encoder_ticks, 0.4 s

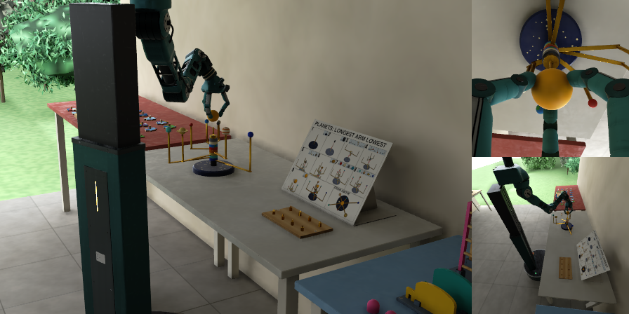R joints -27 36 81 -37 -98 -124, 558 169 246, 0 0 -100, -76 65 0, 41, tips 0 -27 152, 26 15 152, -25 15 152. Torso joints 772. Base. Camera -1252 -1479 769, 73 62 -28, 65 -76 0
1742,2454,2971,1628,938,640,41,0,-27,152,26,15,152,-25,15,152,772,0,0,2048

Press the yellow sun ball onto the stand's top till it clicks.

1742,2438,2938,1631,977,669,26,0,-8,144,-1,1,138,3,2,138,772,0,0,2048
